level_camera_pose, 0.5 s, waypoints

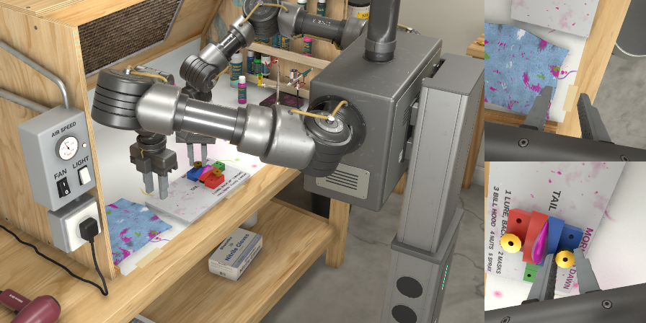R -133 967 1534, 0 100 0, -100 0 8, 24. L -214 880 1262, 0 100 0, 81 0 -58, 35. Base. Camera 1025, 0 53 85, 100 1 0
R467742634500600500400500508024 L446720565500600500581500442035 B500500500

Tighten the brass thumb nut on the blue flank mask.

R467742634500600500475500597015
